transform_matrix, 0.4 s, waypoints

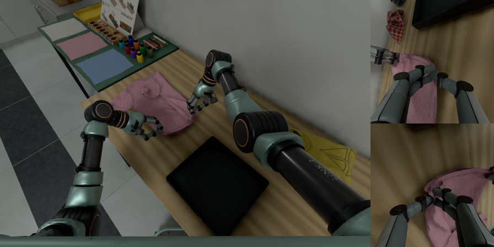R 621 -43 862, -18 32 -93, -39 84 37, 0, tips 0 -7 142, 12 7 145, -12 8 145. L 514 108 862, 17 -69 -70, -61 49 -63, 0, tips 0 4 142, 12 -3 144, -12 -6 144. Base. Head 0 54. Camera 127 1 1457, 58 0 -81, 0 -100 0
right matrix: -0.901 -0.392 -0.184 0.621 -0.432 0.844 0.317 -0.043 0.031 0.365 -0.930 0.862; gripper: 0.000; thumb: 0.000 -0.007 0.142; index: 0.012 0.007 0.145; middle: -0.012 0.008 0.145
left matrix: -0.776 -0.608 0.166 0.514 -0.530 0.487 -0.694 0.108 0.341 -0.627 -0.700 0.862; gripper: 0.000; thumb: 0.000 0.004 0.142; index: 0.012 -0.003 0.144; middle: -0.012 -0.006 0.144
base: 0.000 0.000 0.000
head: -0.001 0.948

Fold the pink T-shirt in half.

right matrix: -0.954 -0.192 -0.231 0.613 -0.278 0.852 0.443 -0.049 0.112 0.487 -0.866 0.877; thumb: 0.000 0.012 0.132; index: 0.012 -0.009 0.137; middle: -0.012 -0.009 0.137
left matrix: -0.733 -0.655 0.187 0.505 -0.535 0.385 -0.752 0.103 0.420 -0.651 -0.632 0.877; thumb: 0.000 -0.013 0.131; index: 0.012 0.010 0.137; middle: -0.012 0.010 0.136
head: -0.001 0.947
